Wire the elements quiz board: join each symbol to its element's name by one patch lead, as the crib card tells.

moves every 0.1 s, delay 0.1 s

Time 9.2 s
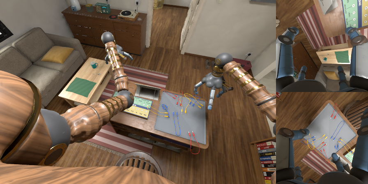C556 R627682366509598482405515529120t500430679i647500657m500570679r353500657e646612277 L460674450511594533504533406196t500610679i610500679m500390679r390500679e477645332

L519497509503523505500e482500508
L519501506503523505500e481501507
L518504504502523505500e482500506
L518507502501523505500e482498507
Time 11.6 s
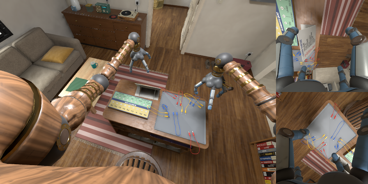C556 R627682366509598481405515529120t500430679i647500657m500570679r353500657e646612277 L504690451517598512448499585196t500610679i610500679m500390679r390500679e441631350

L488514492499518504500e494489508
L487514492499517503500e494490507
L487514492499516503500e495490506
L486513493499514503500e496490506
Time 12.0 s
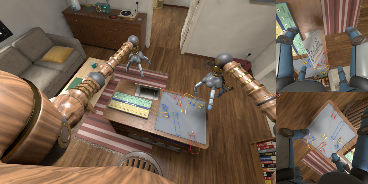C556 R627682366509598481405515529120t500430679i647500657m500570679r353500657e647612277 L499697447513599506474498597196t500610679i610500679m500390679r390500679e436628352

L486512493498513503500e497490506
L485512493498512503500e498492506
L485510494499510502500e498493505
L487509494499509502500e499493504
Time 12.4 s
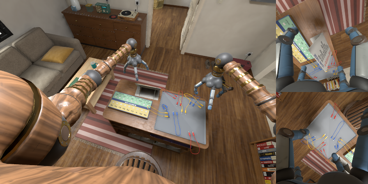C556 R627682366509598481405515529120t500430679i647500657m500570679r353500657e647612277 L493703445509600501494499600196t500610679i610500679m500390679r390500679e432626353

L487508495499508502500e501493505
L489507495498507501500e502493505
L491505496499506501500e503494504
L492504496499505501500e503495503
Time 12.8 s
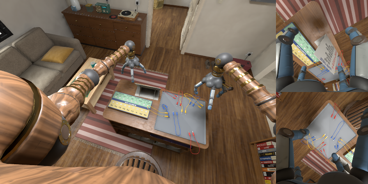C556 R627682366509598481405515529120t500430679i647500657m500570679r353500657e647612277 L488707443507600498506501600196t500610679i610500679m500390679r390500679e430625354

L493503496499503501500e504495504
L494502497500502501500
L497500498500501500500
L499500498
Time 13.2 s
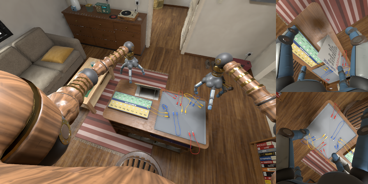C556 R627682366509598481405515529120t500430679i647500657m500570679r353500657e647612277 L485709442506600498511502599196t500610679i610500679m500390679r390500679e429624353

hold
hold
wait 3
L498498497
hold
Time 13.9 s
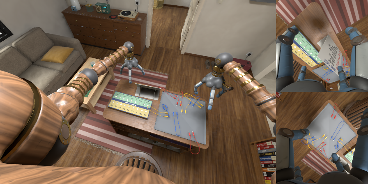C556 R627682366509598481405515529120t500430679i647500657m500570679r353500657e647612277 L485709442506600497511502599196t500610679i610500679m500390679r390500679e428625353

hold
hold
hold
L500498498
hold
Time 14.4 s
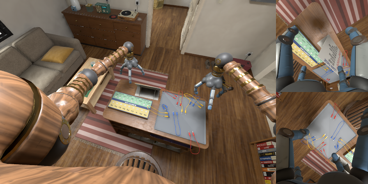C556 R627682366509598481405515529120t500430679i647500657m500570679r353500657e647612277 L485709442506600497511502599196t500610679i610500679m500390679r390500679e428625353

Re499500505 Le505500504
R499498499e500502505 Le504502505
Re500504505 L499498499e504503505
Re499504505 Le504504504
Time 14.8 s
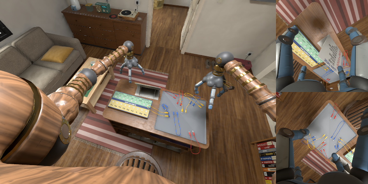C556 R627679366510598482405515529120t500430679i646500657m500570679r353500657e647610277 L485706442506600497511502599196t500610679i610500679m500390679r390500679e427624354

Re500505505 Le504505504
Re500506505 Le503506505
Re500507505 Le503507505
Re500507506 Le503507505
